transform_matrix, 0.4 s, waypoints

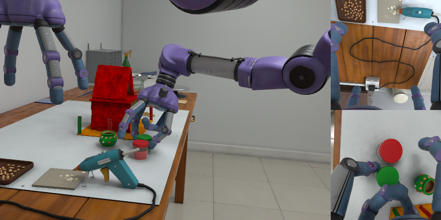R 687 -388 34, 15 40 -91, 94 -34 0, 38, tips 0 -30 179, 98 0 179, 0 28 178, 26 0 113. L 737 7 244, 0 0 -100, -40 -92 0, 195, tips 0 110 179, 110 0 179, 0 -110 179, -110 0 179. Camera 267 475 344, 37 -90 -21, -92 -39 5
right matrix: 0.310 0.939 0.145 0.687 0.852 -0.343 0.396 -0.388 0.422 0.001 -0.907 0.034; gripper: 0.038; thumb: 0.000 -0.030 0.179; index: 0.098 0.000 0.179; middle: 0.000 0.028 0.178; ring: 0.026 0.000 0.113
left matrix: 0.915 -0.403 0.000 0.737 -0.403 -0.915 0.000 0.007 0.000 0.000 -1.000 0.244; gripper: 0.195; thumb: 0.000 0.110 0.179; index: 0.110 0.000 0.179; middle: 0.000 -0.110 0.179; ring: -0.110 0.000 0.179

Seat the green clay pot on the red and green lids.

right matrix: 0.310 0.939 0.146 0.687 0.852 -0.343 0.395 -0.388 0.421 0.002 -0.907 0.034; gripper: 0.073; thumb: 0.000 -0.052 0.178; middle: 0.000 0.043 0.178
left matrix: 0.916 -0.402 0.001 0.737 -0.402 -0.916 0.000 0.007 0.000 -0.001 -1.000 0.244
